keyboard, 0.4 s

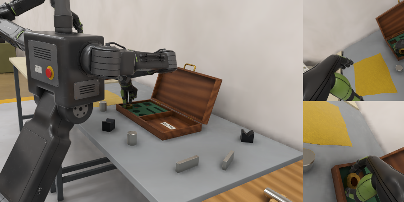R -115 480 1480, 3 100 -1, 21 1 98, 39, tips 15 20 124, 25 71 125, 6 76 125, -10 43 56, -22 42 51. L -416 117 1550, 0 100 0, -67 0 -74, 96, tips 15 12 123, 21 -106 124, 4 -106 125, -13 -107 122, -28 -104 102. Base. Camera 522, 1 29 96, 100 -4 0

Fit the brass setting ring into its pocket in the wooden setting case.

R> f2 z7 thumb -4 -42 14 index 3 25 6 middle 1 24 7
